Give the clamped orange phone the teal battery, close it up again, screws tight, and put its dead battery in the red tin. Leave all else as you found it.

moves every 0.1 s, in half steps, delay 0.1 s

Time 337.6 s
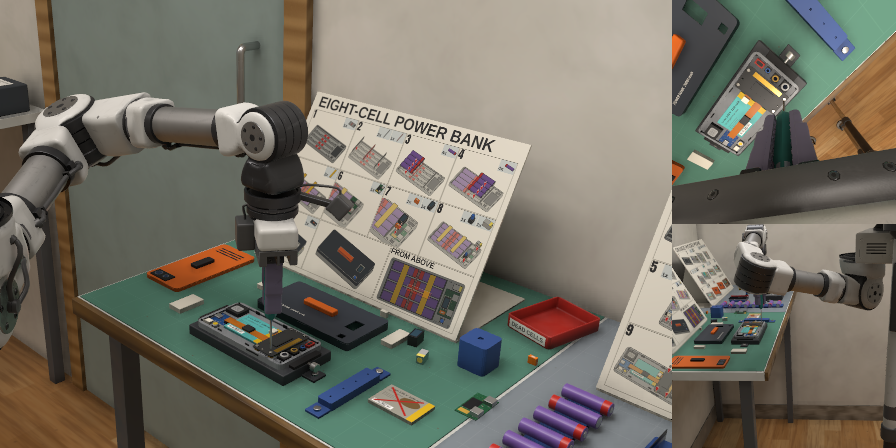C522 R484631495499600499529500404014e410588545

R498500500500376500500
R498500500500376500500e490476492
R498498500500376500500e492482494
R500498500500376500500e498502502
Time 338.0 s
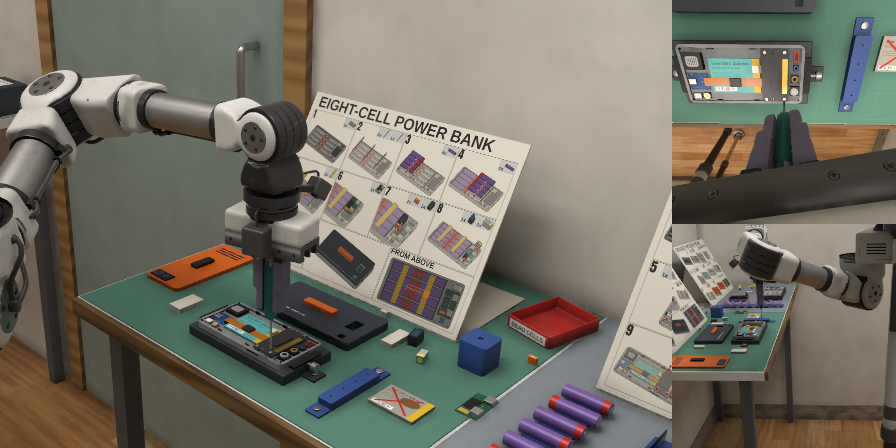C522 R484631495499600500592501461014e407580543

R500498500500376500500e498498500
R500500500500376500500e498500500
R498500500500376500500e500506502
R498500500500374500500e498500500
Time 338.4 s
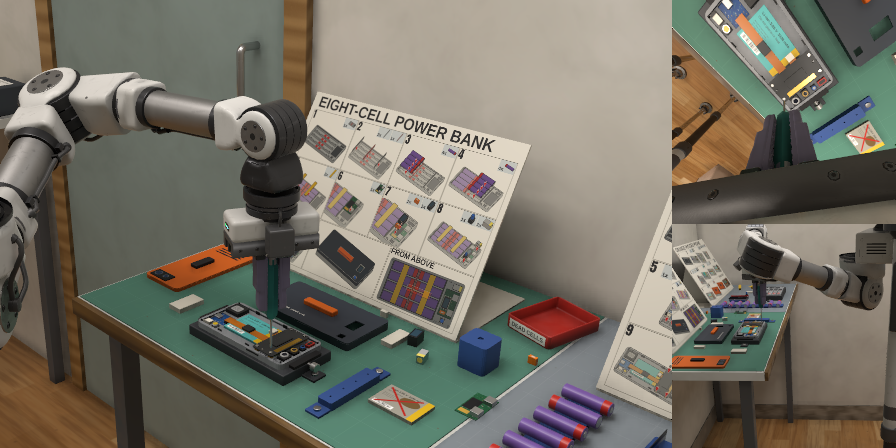C522 R484631495499600499589501545014e407579542

R500498498500374500500e500500500
R500498498500376500500e500498500
R500500498500376500500e500498500
R500500500500376500500e500498500
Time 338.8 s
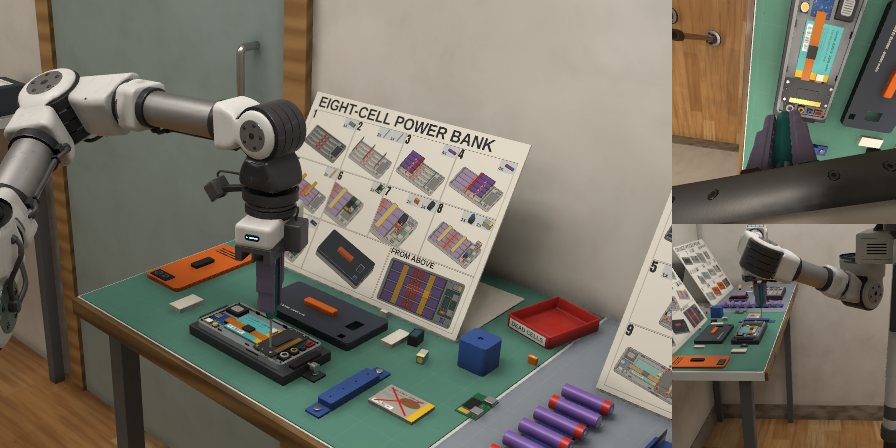C522 R483630495499600499523501597014e407580543

R500500498500374500500e500500500
R500498498500376500500e502502500
R500498498502376500500e504502500
R500500500500376500500e500494496
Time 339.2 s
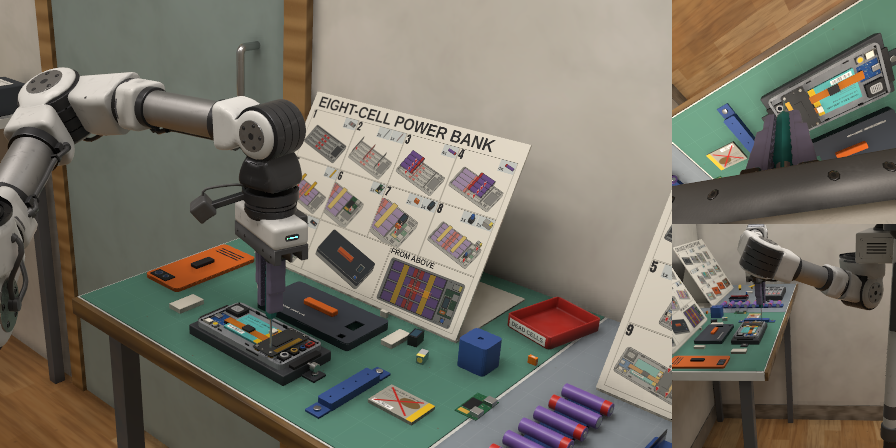C522 R483630495500600499440501580014e406579543

R502500500500382500500e498490496
R500500500500422500500
R500500500
hold
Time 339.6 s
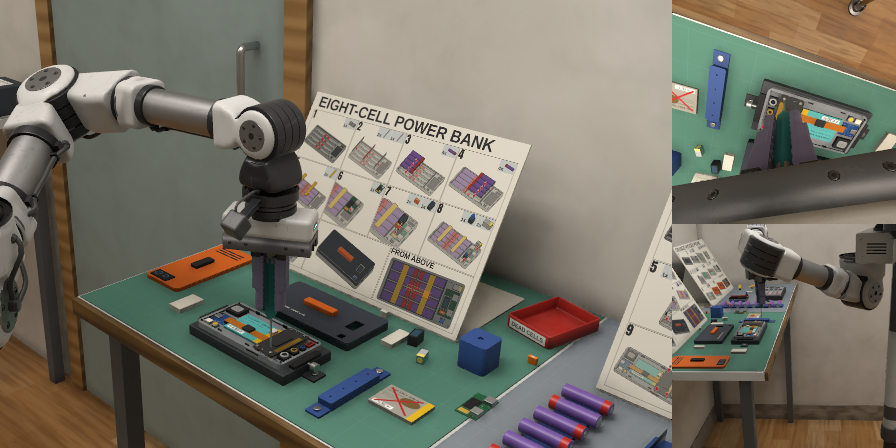C522 R484630495500600499402500517014e406578542

R500500500500500500500
hold
R500498500
hold
hold
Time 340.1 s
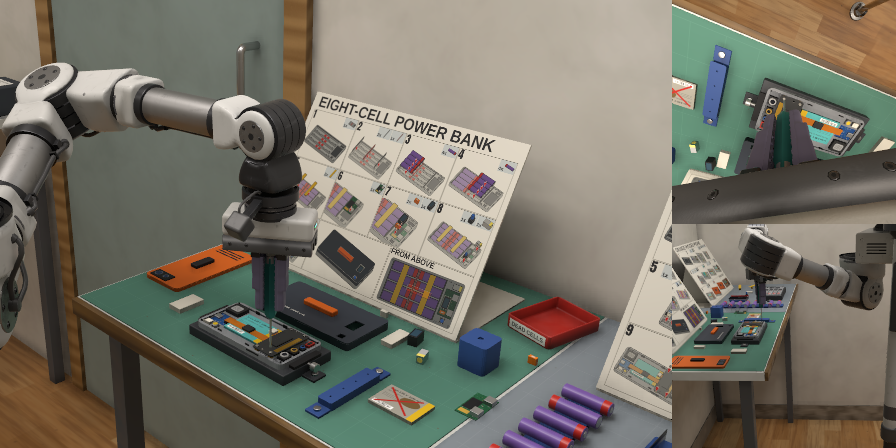C522 R484630495500600499401500515014e406577542

hold
R502500502
hold
R500500500
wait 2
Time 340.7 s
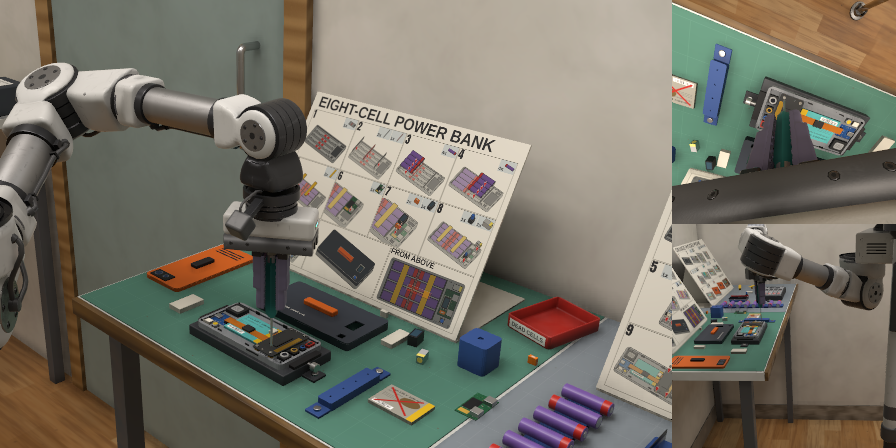C522 R484630495500600499401500515014e406577542

R500504500500490500500e502504502
R500510500500482500500e506516506
R500514500500484500500e506518506
R500512500500498500500
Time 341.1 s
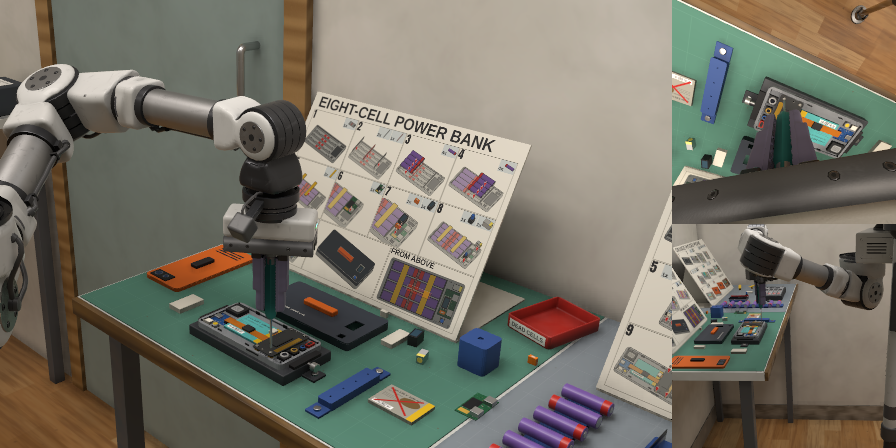C522 R484631495500600500400500509014e407579542

R500506500500522500500
R500502500500548500500
R500500500500582500500
R500500500500608500500
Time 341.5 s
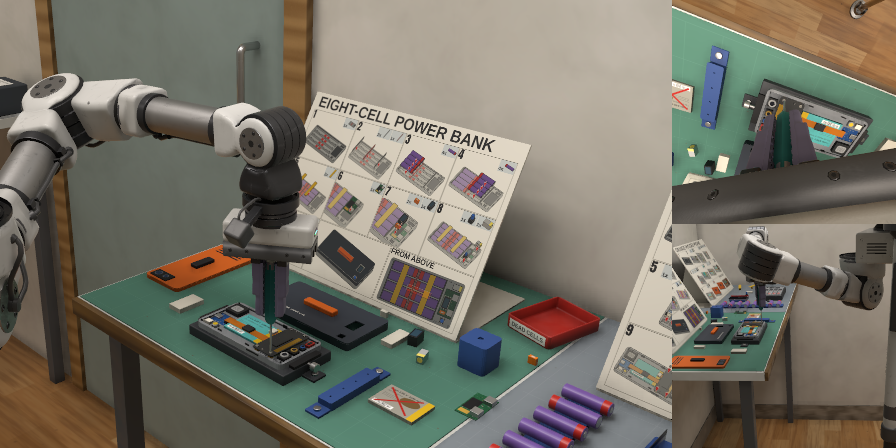C522 R484633495500600500402500522014e408582544

R498500502500622500500
R500500502500624500500e504520506
R500500502498624500500e498506502
R500500502500624500500e498494498
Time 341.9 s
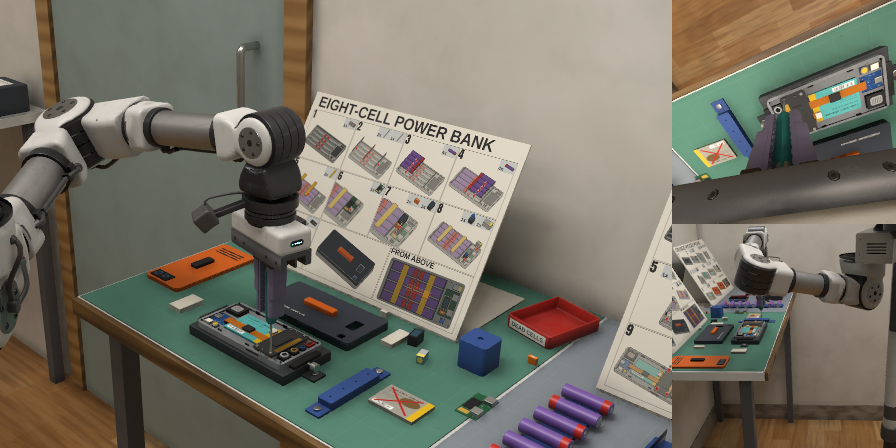C522 R483633495499600499448500585014e410590546

R500500502500626500500e502504500
R500500502500626500500e498494498
R500500502500624500500e502508502
R500500502500624500500e498496500
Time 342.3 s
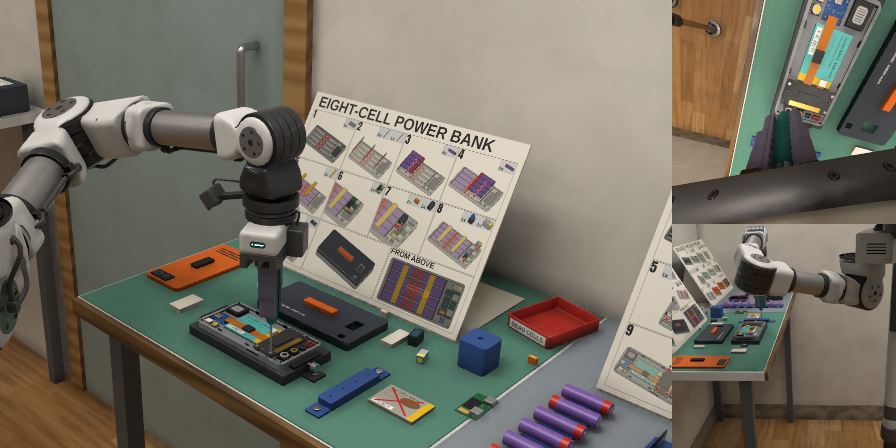C522 R484633495499600499532501595014e410589546

R500500500502624500500e502500500
R500500500502624500500e500492498
R502500500500624500500e504508502
R502500502500624500500e500498500
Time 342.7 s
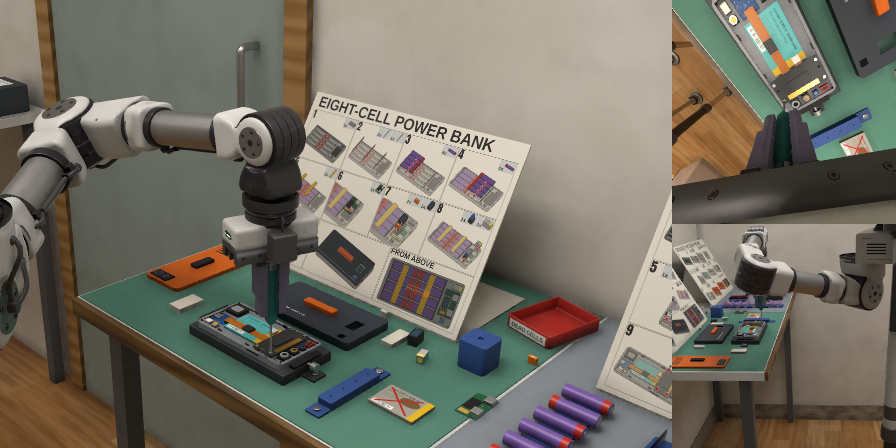C522 R484633495500600500593501537014e410590546

R502500500500626500500e502496498
R502500500500626500500e500492498
R502500500500624500500e502500500
R500500500500624500500e502502500
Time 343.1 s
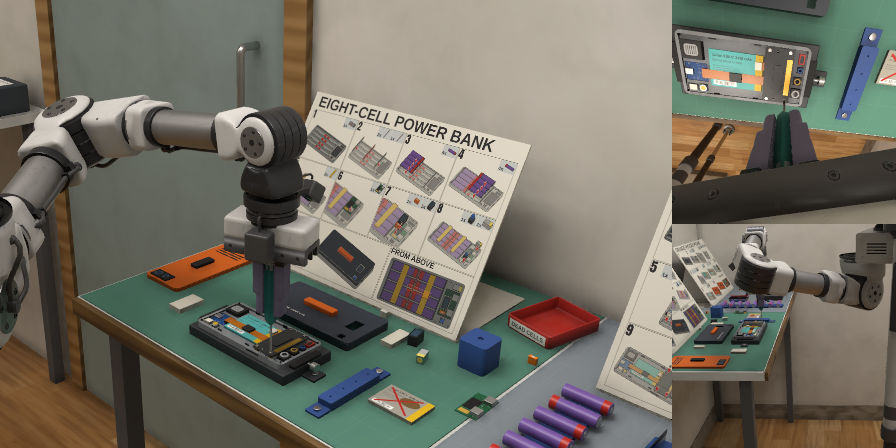C522 R484633495499600499588500452014e410589546

R500500500500624498500e500504500
R500500500502616498500e500496498
R500496500
R500492500502508500500
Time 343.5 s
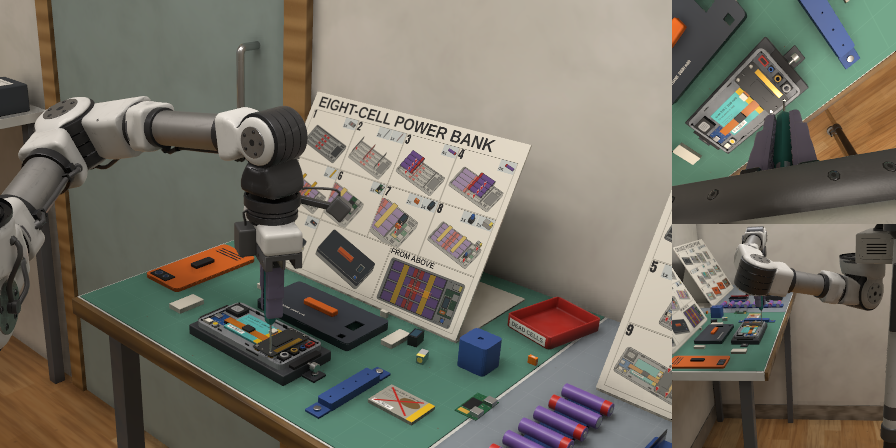C522 R484633495499600499522499402014e410590546

R500490500500444500500
R500492500500402500500
R500496500500380500500e487458487
R500498500498376500500
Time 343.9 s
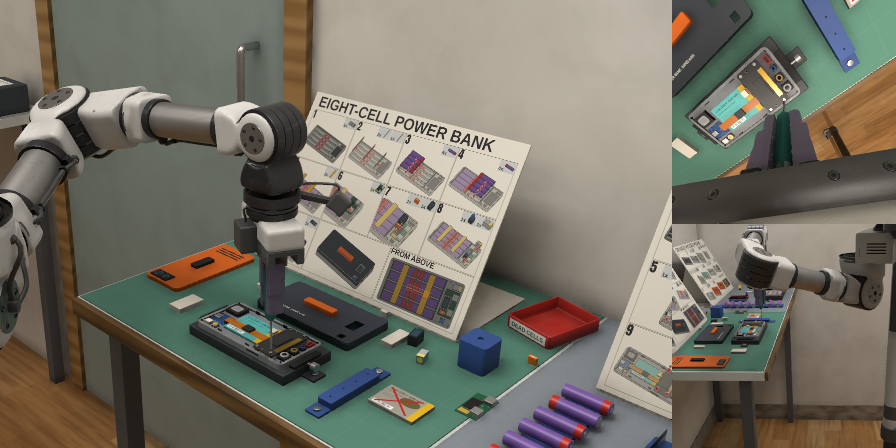C522 R484631495499600500546500411014e409584544

R500498502498376500500e490482494
R498498502500376500500e494490496
R498500500500376500500e498500500
R498500500500376500500e500508504
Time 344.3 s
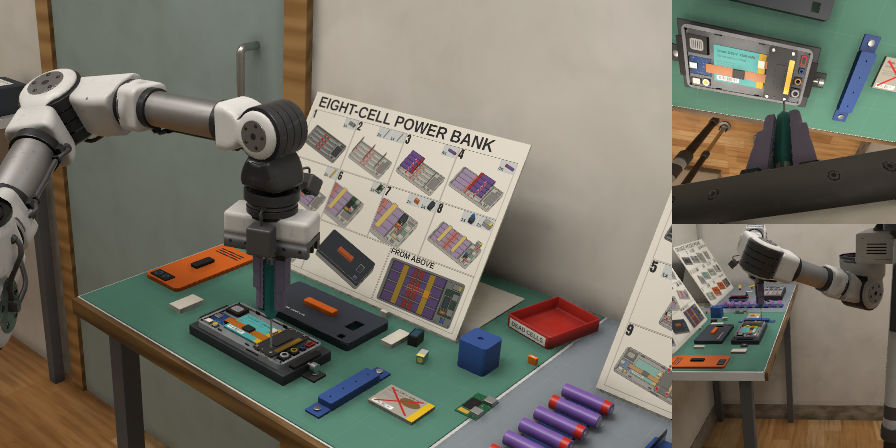C522 R484631496499600499598501478014e407579543

R498500500500376500500e500504502
R500500498500376500500e500500500
R500498498500374500500e498496498
R500498498500374500500e498494498
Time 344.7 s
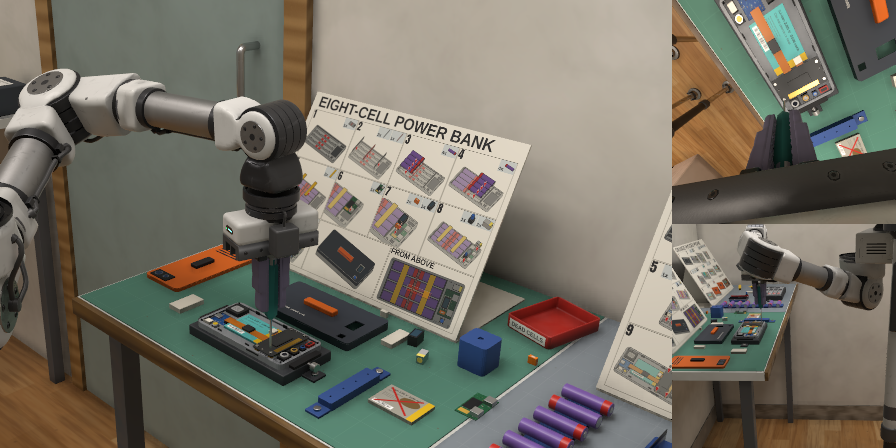C522 R484631496499600499580501560014e407580543

R498500500500376500500e500500500
R500500500500376500500e500500500
R500500498500376500500e502502500
R500498498500374500500e502502500
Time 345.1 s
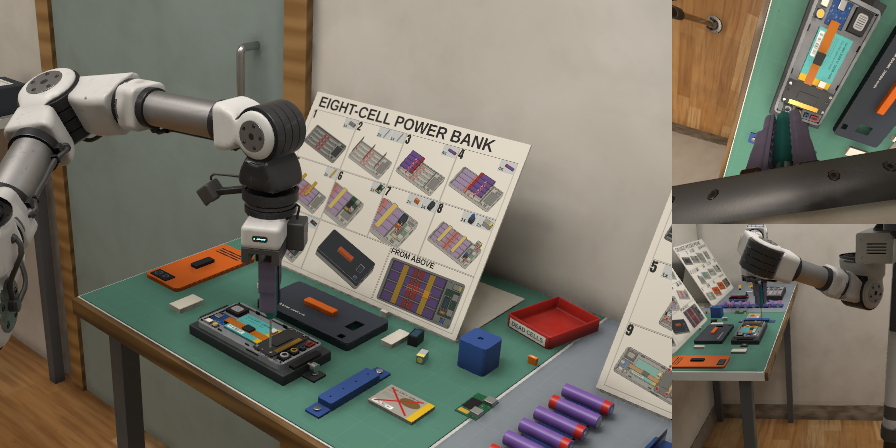C522 R483631495499600499505501600014e406579543

R500498498500376500500e500494498
R500498500500376500500e500496498
R500500500500376500500e504504500
R502500500500374500500e506508502
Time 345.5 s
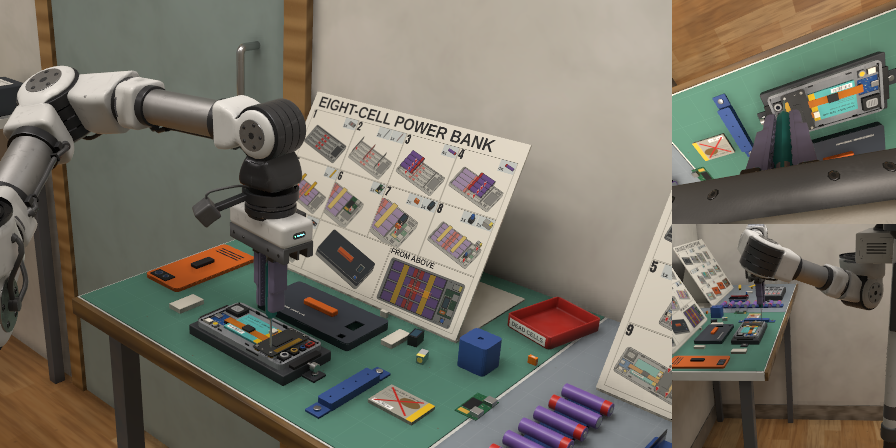C522 R483630495500600499427500568014e406579542

R502500500500374502500e502494498
R500498500500382502500e504502500
R500500500500424500500e504510502
R500500500500470500500
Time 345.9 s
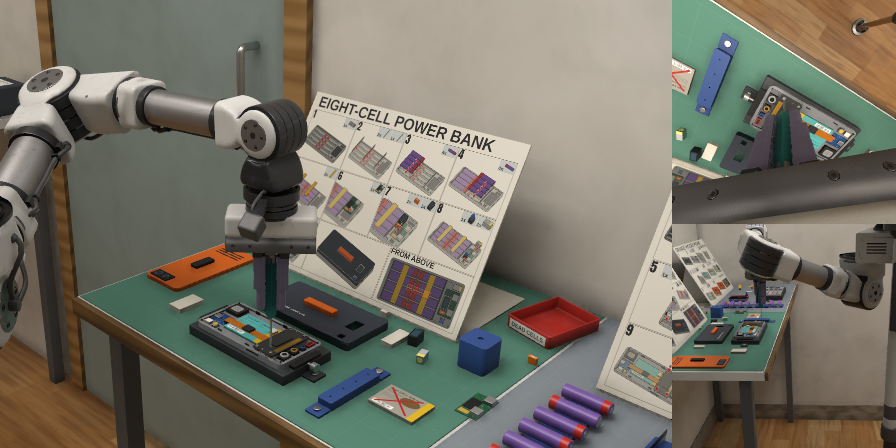C522 R484630495499600499401499489014e407579543

R500500500
hold
R500500500500500500500
R500502500
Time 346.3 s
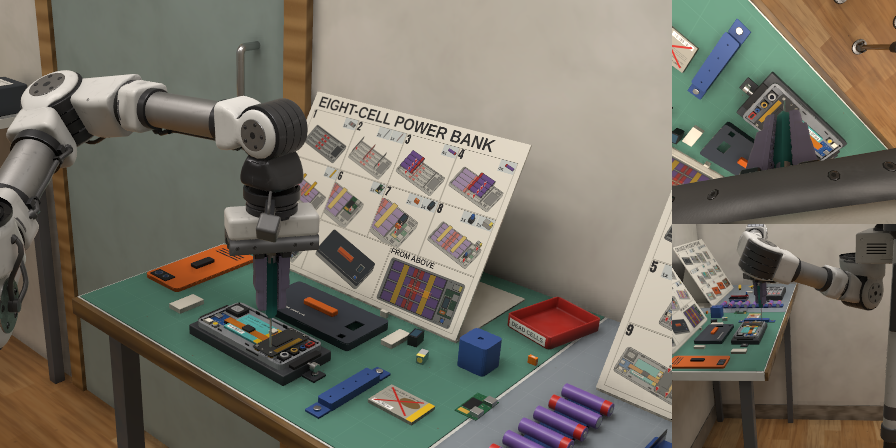C522 R484630495499600499403499476014e407580543

R500508500500506500500
R500512500500508500500
R500512500
R500508500500514500500
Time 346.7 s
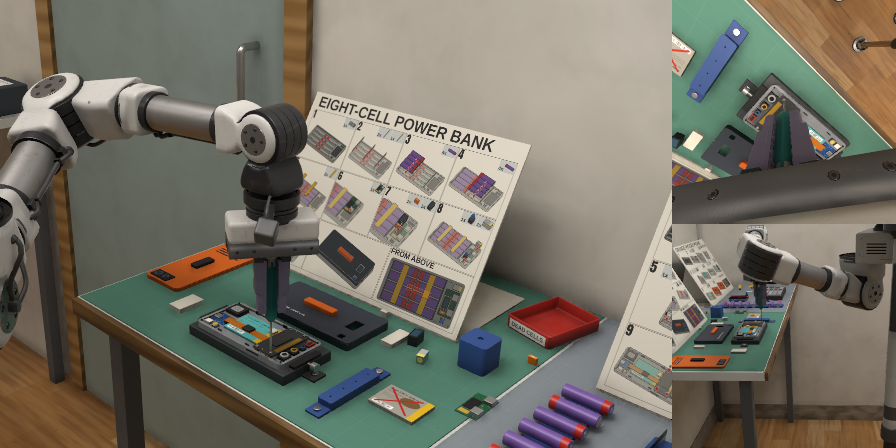C522 R484632495499600499402499479014e407581543

R500504500500534500500
R498502500500564500500e512536510
R498502500500594500500
R498500500500614500500e512538510
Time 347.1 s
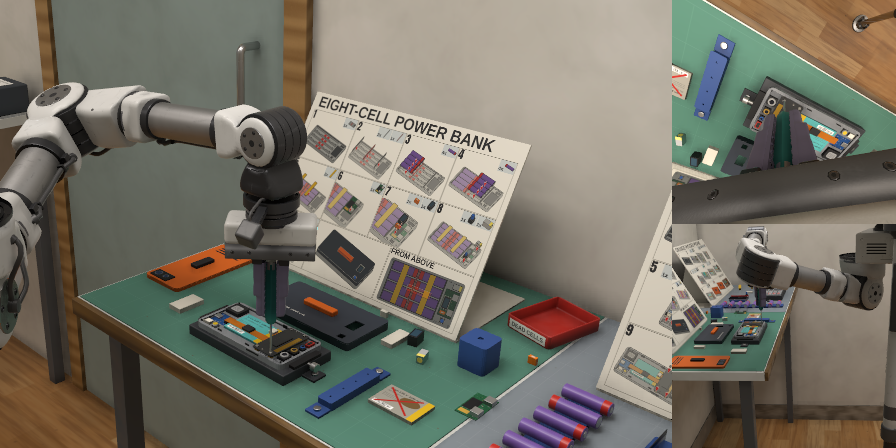C522 R484633495499600499401499510014e408585544

R500500500500620500500e506516504
R500500502500620500500e500506502
R500500502500618500500e498500500
R500500502500618500500e498504502
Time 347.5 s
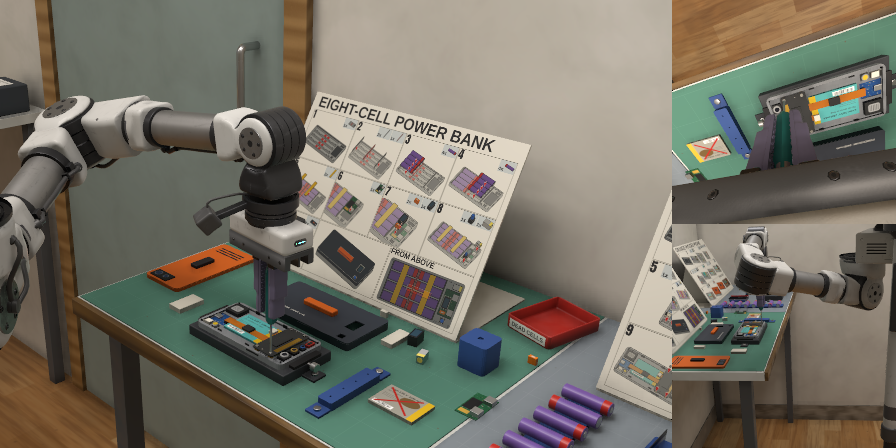C522 R484633495499600499441500581014e410590546

R500500502500620500500e500500500
R500500502500620500500e496490498
R500500502500620500500e498498500
R500500502500620500500e498498500
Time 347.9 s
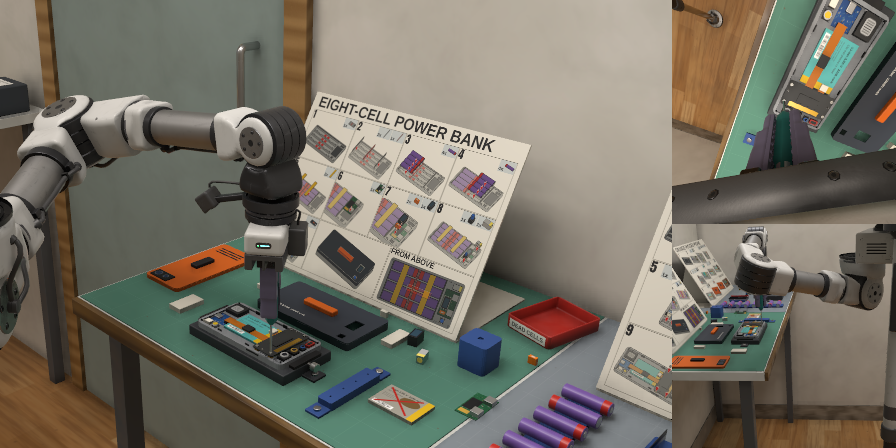C522 R483633495499600499520501598014e410589546

R500500500500620500500e502506502
R500500500500620500500e498496500
R500500500500620500500e502506502
R502500500500620500500e500498500
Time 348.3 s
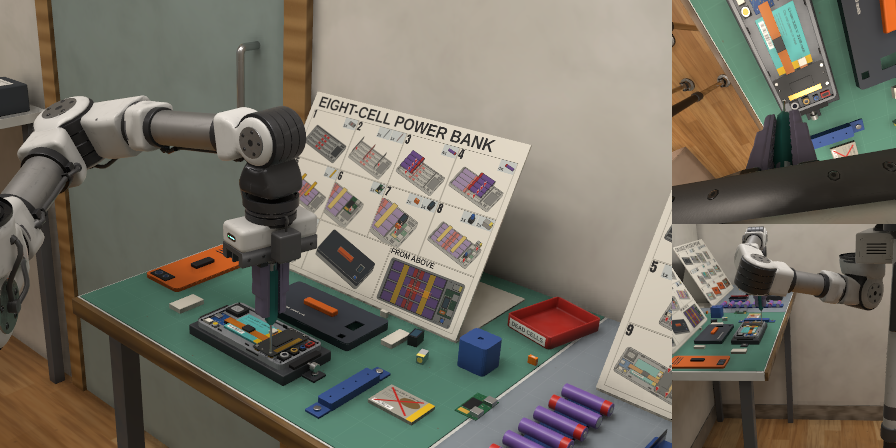C522 R484633495499600499586501551014e410590546

R502500500500620500500e504504500
R502500500500620500500e500494498
R502500500500620500500e500502502
R500500500500620500500e498490498
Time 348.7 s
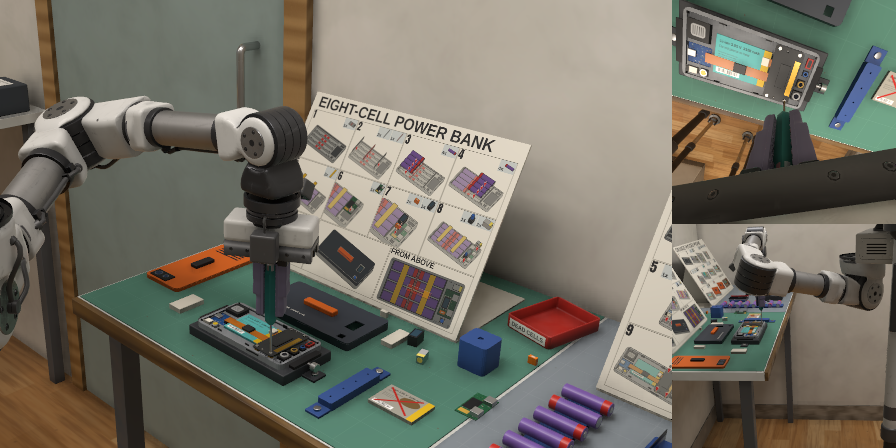C522 R484633495499600499595501470014e410590546

R500500500500620498500e502504500
R500500500500620498500e498494498
R500500500500620500500
R500500498502620500500e504502500
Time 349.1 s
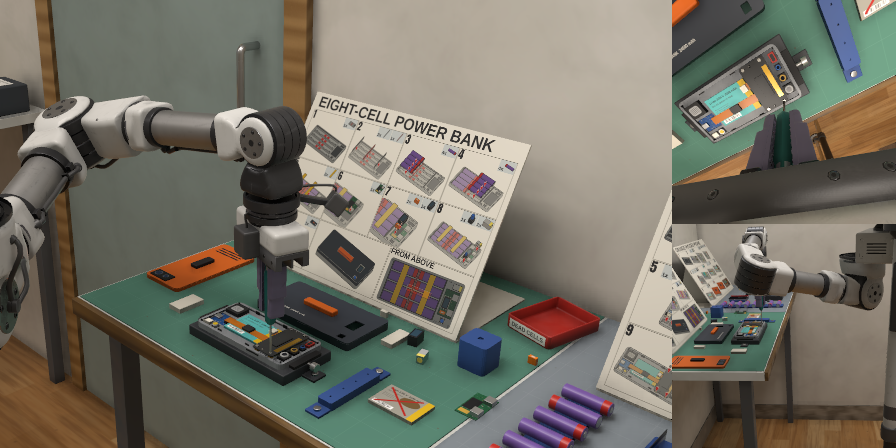C522 R484633495500600499541499409014e410590546

R500500498502620500500e504508502
R500498500500590500500
R500494500500536500500
R500492500500472500500e494478496
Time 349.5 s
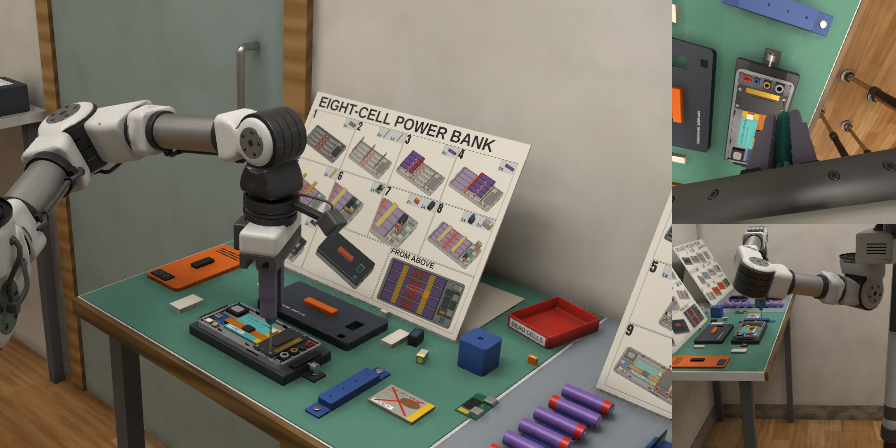C522 R484633495499600499472499404014e411592546

R500490500500418500500e487452487
R500494500500388500500e483450487
R500496502500378500500e486462489
R500498502500376500500
